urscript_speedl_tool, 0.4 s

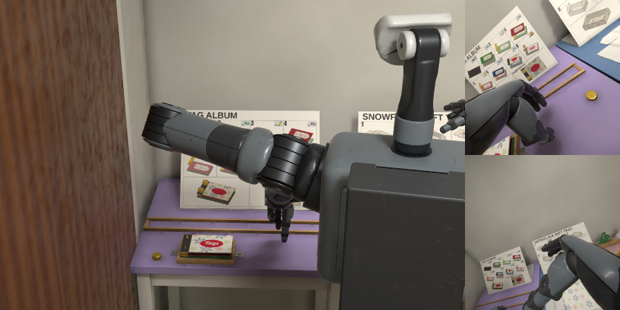R 496 574 1427, -80 50 33, 39 1 92, 96, tips 17 -13 122, 29 106 123, 6 107 125, -18 107 121. L 126 919 1511, 1 100 1, 1 1 -100, 44, tips 17 -15 124, 26 -76 125, 6 -75 124, -13 -40 66. Base. Camera 1787, 0 42 91, 100 1 0

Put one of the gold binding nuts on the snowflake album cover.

speedl(in_tool([0.000, 0.000, 0.000, 0.00, 0.00, 0.00]), a=5) # right
rq_move(0) # right
set_thumb([0.000, 0.000, 0.000]) # right
set_index([0.000, 0.000, 0.000]) # right
set_middle([0.000, 0.000, 0.000]) # right
set_ring([0.000, 0.000, 0.000]) # right
speedl(in_tool([0.223, -0.006, 0.014, -0.02, -0.02, -0.05]), a=5) # left
rq_move(150) # left
set_thumb([0.000, -0.010, 0.000]) # left
set_index([0.000, 0.003, 0.000]) # left
set_middle([0.000, 0.003, 0.000]) # left
set_ring([0.000, -0.001, -0.003]) # left
set_base([0.000, 0.000, 0.000])
